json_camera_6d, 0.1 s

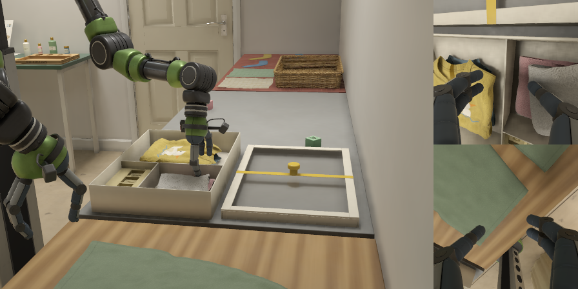R -289 132 873, 3 95 32, -83 20 -52, 65, tips 0 -41 145, 12 40 147, -12 40 147. L -42 46 1388, 10 78 61, -22 62 -76, 69, tips 0 44 145, 12 -43 146, -12 -43 147. Base. Camera 560, -3 -95 -32
{"right": {"position": [-0.289, 0.132, 0.873], "rotation": [0.558, 0.254, -0.790, -0.830, 0.201, -0.521], "gripper": 0.065, "thumb": [0.000, -0.041, 0.145], "index": [0.012, 0.040, 0.147], "middle": [-0.012, 0.040, 0.147]}, "left": {"position": [-0.042, 0.046, 1.388], "rotation": [0.972, 0.061, -0.228, -0.216, 0.618, -0.756], "gripper": 0.069, "thumb": [0.000, 0.044, 0.145], "index": [0.012, -0.043, 0.146], "middle": [-0.012, -0.043, 0.147]}, "base": [0.000, 0.000, 0.000]}

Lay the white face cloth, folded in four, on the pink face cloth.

{"right": {"position": [-0.289, 0.132, 0.873], "rotation": [0.558, 0.254, -0.790, -0.830, 0.201, -0.521], "gripper": 0.065, "thumb": [0.000, -0.042, 0.145], "index": [0.012, 0.041, 0.147], "middle": [-0.012, 0.041, 0.147]}, "left": {"position": [-0.042, 0.024, 1.382], "rotation": [0.960, 0.075, -0.268, -0.258, 0.599, -0.758], "gripper": 0.070, "thumb": [0.000, 0.044, 0.145], "index": [0.012, -0.043, 0.146], "middle": [-0.012, -0.043, 0.147]}, "base": [0.000, 0.000, 0.000]}
